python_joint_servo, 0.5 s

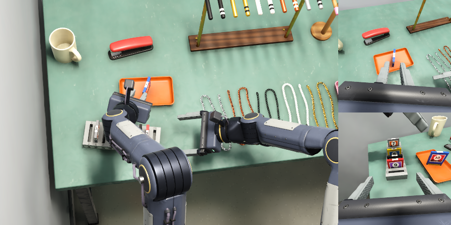R joints -11 59 11 93 68 31 47, 493 154 95, 6 87 -49, 100 -7 0, 100. L joints -25 37 -55 106 93 35 68, 587 282 158, 70 -21 -68, -29 -96 1, 24. Torso joints 500. Camera -76 258 1624, 39 -4 -92, 2 -100 5
right.servo_j([-0.183, 1.036, 0.183, 1.615, 1.191, 0.547, 0.824])
right.gripper.move(0.100)
left.servo_j([-0.440, 0.642, -0.959, 1.844, 1.624, 0.604, 1.181])
left.gripper.move(0.024)
torso.move(0.500)

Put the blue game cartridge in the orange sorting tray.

right.servo_j([-0.183, 1.037, 0.184, 1.615, 1.191, 0.547, 0.823])
left.servo_j([-0.474, 0.612, -0.991, 1.843, 1.557, 0.605, 1.243])
